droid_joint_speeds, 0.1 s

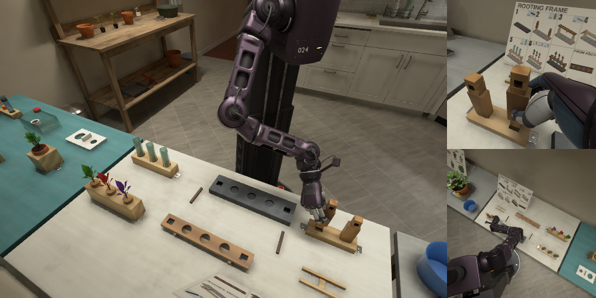R joints 32 34 -78 92 -12 -63 141, 497 -106 103, 40 39 -83, 69 -72 0, 16, tips 12 26 104, 19 55 105, 6 55 104, -8 33 50, -18 34 44. Torso joints 866. Base. Camera 774 -529 724, -71 24 -66, 33 95 0

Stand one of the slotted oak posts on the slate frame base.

[0.03, 0.01, -0.01, 0.05, 0.03, -0.04, -0.01, 0.99, 0.000, 0.000, 0.000, 0.000, 0.000, 0.000, 0.000, 0.000, 0.000, 0.000, 0.000, 0.000, 0.000, 0.000, 0.000, -0.007, 0.000, 0.000, 0.00]
